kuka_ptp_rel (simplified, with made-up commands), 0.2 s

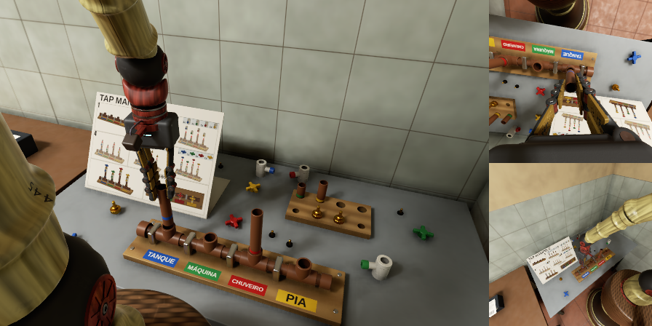R joints 2 -5 35 115 1 35 7, 430 -13 194, -1 0 -100, 18 98 0, 23. Torso joints 261. Base. Camera -118 -166 638, 82 -4 -57, -4 -100 2

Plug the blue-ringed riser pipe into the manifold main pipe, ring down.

PTP_REL {A1 0.00, A2 0.21, A3 0.35, A4 0.08, A5 0.01, A6 -0.63, A7 -0.01}
GRIP(0.0)
